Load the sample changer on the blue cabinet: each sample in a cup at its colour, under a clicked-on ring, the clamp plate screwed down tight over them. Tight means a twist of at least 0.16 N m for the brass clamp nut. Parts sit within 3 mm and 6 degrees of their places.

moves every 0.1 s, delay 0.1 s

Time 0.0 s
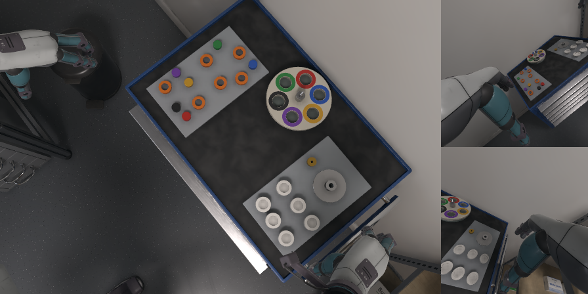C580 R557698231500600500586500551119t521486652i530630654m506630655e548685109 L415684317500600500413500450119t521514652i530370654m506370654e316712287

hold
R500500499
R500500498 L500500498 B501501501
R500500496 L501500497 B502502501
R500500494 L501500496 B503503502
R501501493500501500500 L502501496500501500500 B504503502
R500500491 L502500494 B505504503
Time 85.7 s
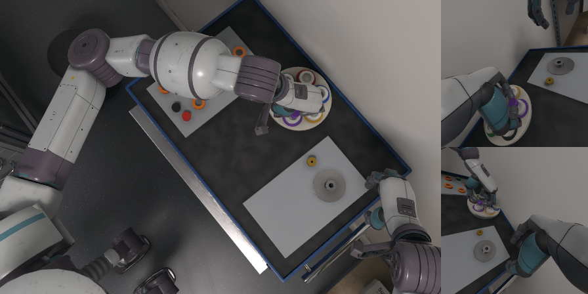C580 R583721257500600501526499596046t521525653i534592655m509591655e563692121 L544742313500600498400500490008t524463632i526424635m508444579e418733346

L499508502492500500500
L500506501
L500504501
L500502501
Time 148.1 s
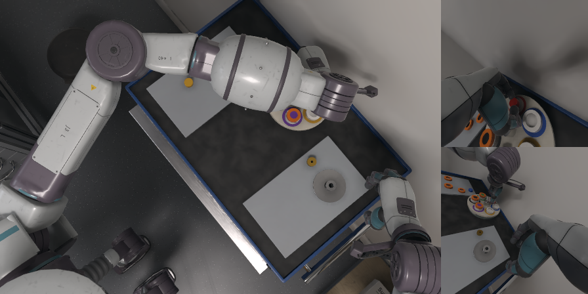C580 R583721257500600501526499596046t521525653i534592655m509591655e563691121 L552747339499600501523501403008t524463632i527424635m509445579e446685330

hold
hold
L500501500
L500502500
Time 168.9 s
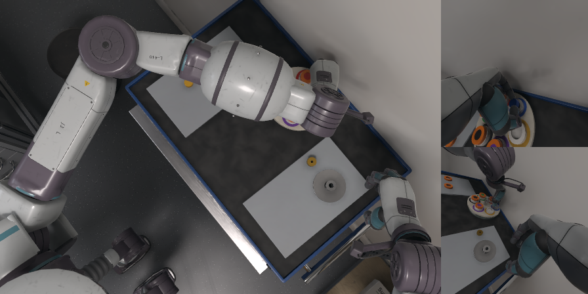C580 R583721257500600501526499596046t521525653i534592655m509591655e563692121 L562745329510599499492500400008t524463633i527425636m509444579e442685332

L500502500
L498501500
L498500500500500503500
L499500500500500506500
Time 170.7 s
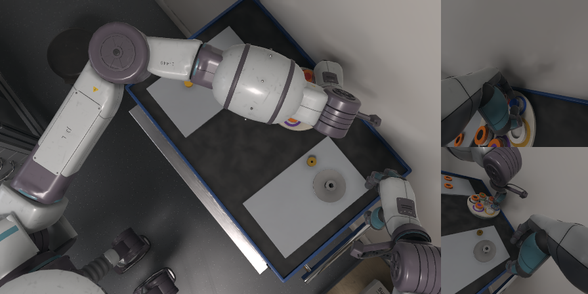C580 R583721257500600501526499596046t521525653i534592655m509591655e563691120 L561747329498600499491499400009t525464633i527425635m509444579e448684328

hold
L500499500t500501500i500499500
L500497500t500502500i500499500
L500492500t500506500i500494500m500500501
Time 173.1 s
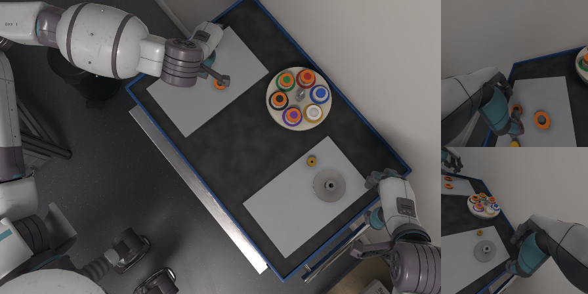C580 R583721257500600501526499596046t521525653i534592655m509591655e563692120 L487748354500600500471500404027t524475633i525409635m509446593e367692349

L494510502500500500500
L499506501
L500504500
hold
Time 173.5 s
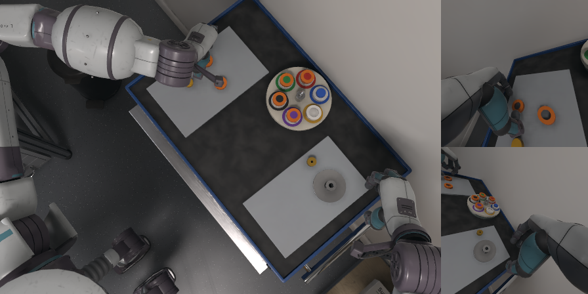C580 R583721257500600501526499596046t521525653i534592655m509591655e563692121 L485752355500600500471500404027t524475633i525409635m509446593e363694349

hold
hold
L500504501
L500508502500501500500
L500512502
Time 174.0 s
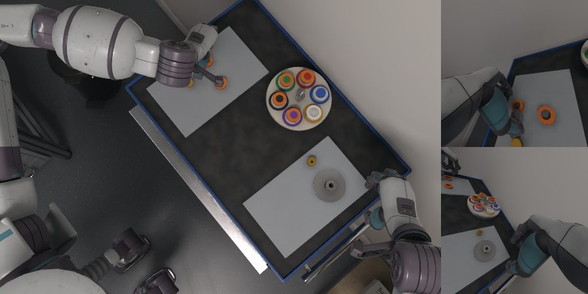C580 R583721257500600501526499596046t521525653i534592655m509591655e563692121 L485752355500600500471500404027t524475633i525409635m509446593e363694349

L500513501
L501510500
L501506500
hold
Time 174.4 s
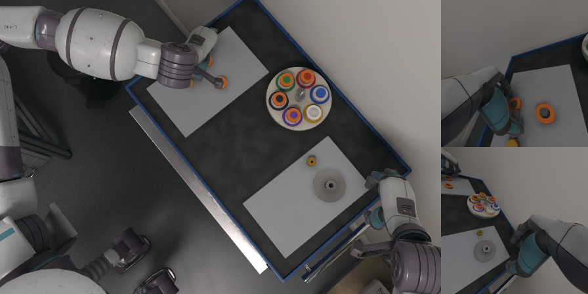C580 R583721257500600501526499596046t521525653i534592655m509591655e563692121 L485757355500600500470500404027t524475633i525409635m509446593e363696349

hold
hold
Lt500496500i501504500
Lt500493500i501507500
Lt500490500i501510500
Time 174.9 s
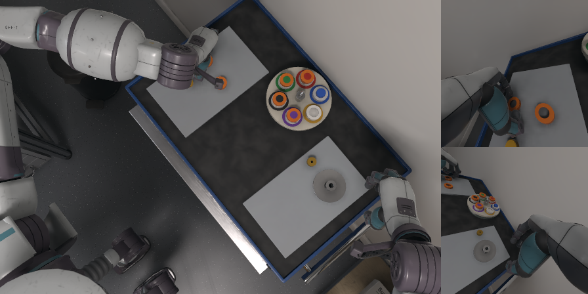C580 R583721257500600501526499596046t521525653i534592655m509591655e563692121 L485758355500600500470500404026t524474633i525410635m509446593e363696349

Lt500490500i501511500
Lt500495500i500502500
Lt500498498i501506497m500500498
Lt501491495i502513493m500501496
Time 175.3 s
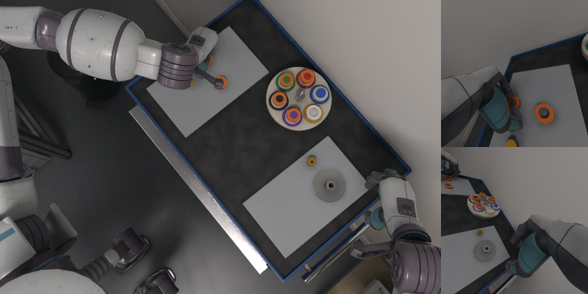C580 R583721257500600501526499596046t521525653i534592655m509591655e563692121 L485758355500600500470500404015t524467634i525417636m509446593e363696349

Lt502485492i504519490
Lt502484493i503517492m500500496
L500500500t502481492i504520491m500500496
L500497500m500500496
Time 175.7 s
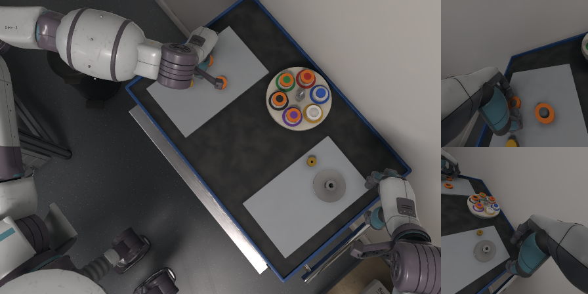C580 R583721257500600501526499596046t521525653i534592655m509591655e563692121 L485758355500600500470500404015t525467633i526418635m509446588e363696349

L500492500m500500496
L503484499501500500500m500500496e504492499
L509474497501499500500e511486499
L520469492500498500500m500500496e523480499
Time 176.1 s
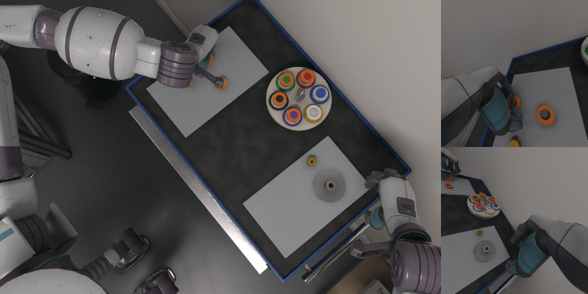C580 R583721257500600501526499596046t521525653i534592655m509591655e563692121 L485755355500600500470500404014t525467634i528419636m509446583e363695349

L533471488500497500500
L543475485500497500500
L548480484500496500500t502481491m500498499
L549485483500496500500e556483495
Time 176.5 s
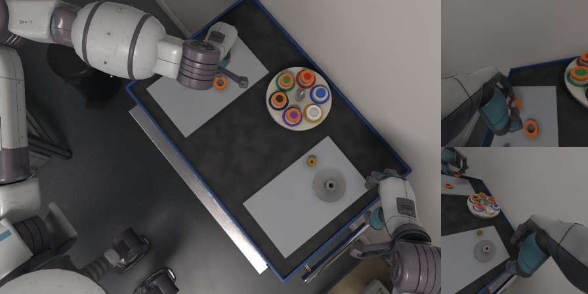C580 R583721257500600501526499596046t521525653i534592655m509591655e563692121 L500742350500600500475500403014t525467634i528419636m509446579e377687349

L549487482501496500500e556483492
L549488482501496500500e556484489
L550490482500496500500e555488487
L551490482500496499500e555489484
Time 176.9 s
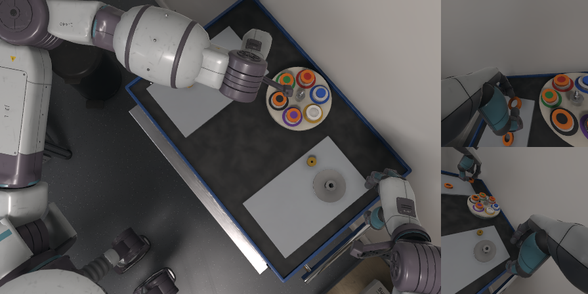C580 R583721257500600501526499596046t521525653i534592655m509591655e563691121 L520737343500600500481500402015t525467634i528419636m509444579e400681346

L550492482501496499500e554492482
L550493482501496500500e553494480
L550495482500496500500e553497478
L548498482500496499500e550499477
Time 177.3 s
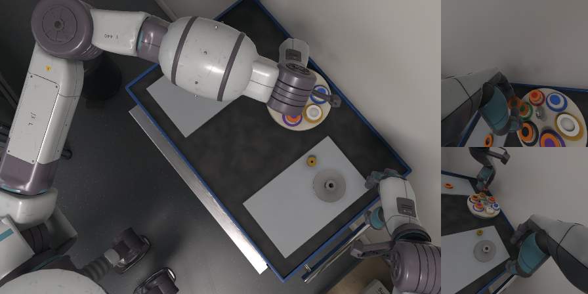C580 R583721257500600501526499596046t521525653i534592655m509591655e563692121 L541733336499600500486500401015t525467634i528419636m509444579e423677339

L545504484501497499500e544503478
L537509487501498499500e537505481
L527514491
L515516495501499499500
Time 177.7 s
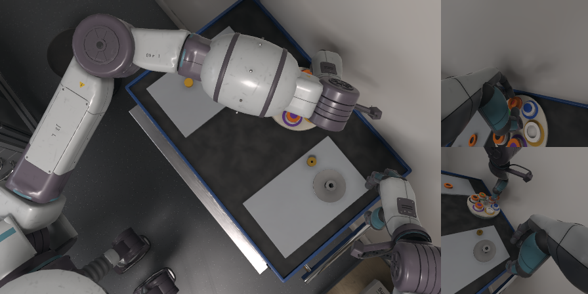C580 R583721257500600501526499596046t521525653i534592655m509591655e563691121 L559735329499600500491500400015t525467634i528419636m509444579e442678329

L506513499
L502508500
L500505500
L500504499
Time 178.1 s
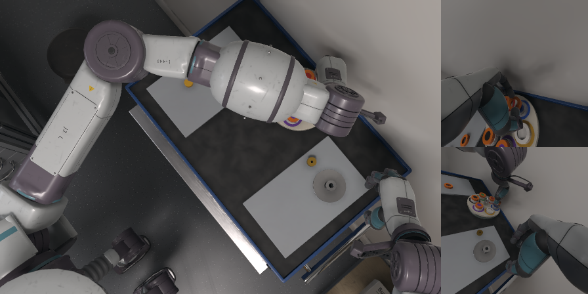C580 R583721257500600501526499596046t521525653i534592655m509591655e563691121 L562740329500600501491501400015t525467634i528419636m509444579e447681328

hold
L500501500
hold
hold
L498503501499500495500
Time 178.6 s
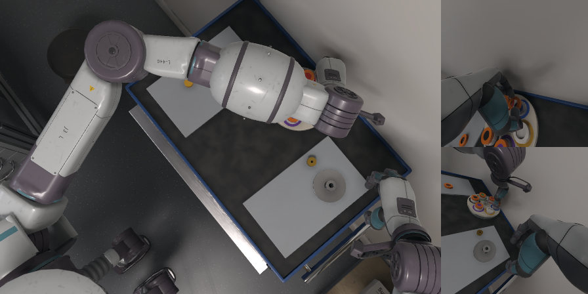C580 R583721257500600501526499596046t521525653i534592655m509591655e563691121 L561741329500600501491501400015t525467634i528419636m509444579e447681328

L496506501498500491500
L495508502498500491500
L497508501498500493500
L500507500e496501503
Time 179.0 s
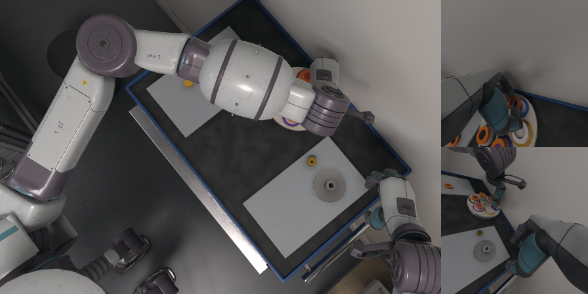C580 R583721257500600501526499596046t521525653i534592655m509591655e563692120 L561743329510599499491500400015t525467634i528419636m509444579e442683332

L502505499500500500500e501499499
L502503499500500504500t503481491
L502504499500500506500
L502504500501500506500
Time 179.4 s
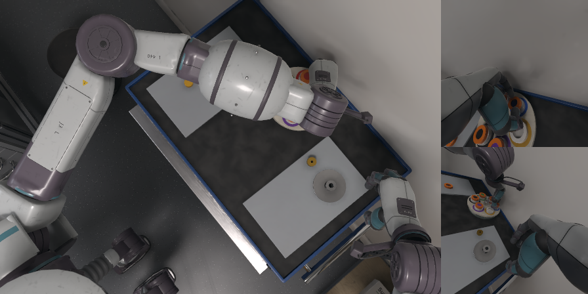C580 R583721257500600501526499596046t521525653i534592655m509591655e563692121 L561745329510599498491499400015t525467634i528419636m509444579e442684332

L501504500501500505500
hold
hold
hold
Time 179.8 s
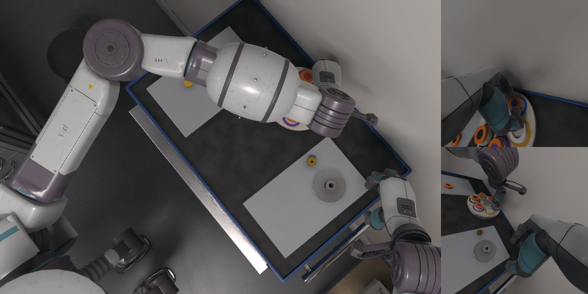C580 R583721257500600501526499596046t521525653i534592655m509591655e563691121 L561746329503600499491499400015t527467634i528419636m509444579e445684330

L500506500
L500510500
L500513501
L500515501
L500511501t499481492
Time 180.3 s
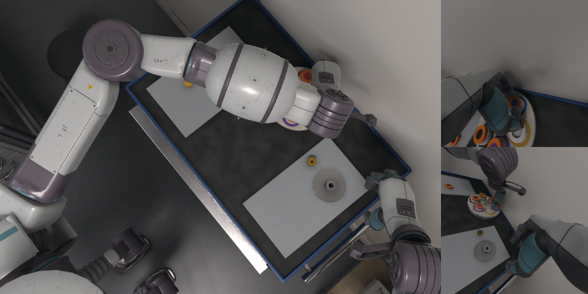C580 R583721257500600501526499596046t521525653i534592655m509591655e563691121 L561746328504600499491500400015t527467633i528418635m509444579e445685330

L500506501
L500500501
L500496501500500501500e500494498
L500495500
